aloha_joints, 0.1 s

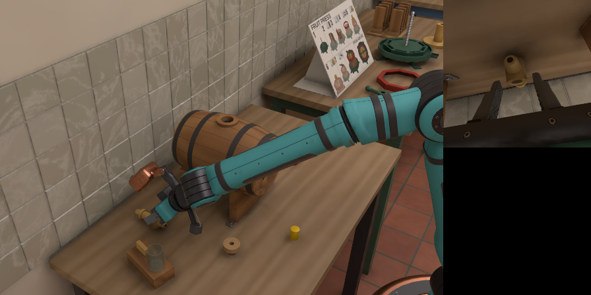R joints -34 15 106 -47 28 66, 791 396 42, 69 5 -72, -8 100 0, 48. Camera 56 1030 898, 52 -65 -56, -78 -62 -1
[-0.589, 0.253, 1.847, -0.827, 0.480, 1.150, 0.44]

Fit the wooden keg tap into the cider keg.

[-0.589, 0.265, 1.862, -0.867, 0.461, 1.196, 0.44]
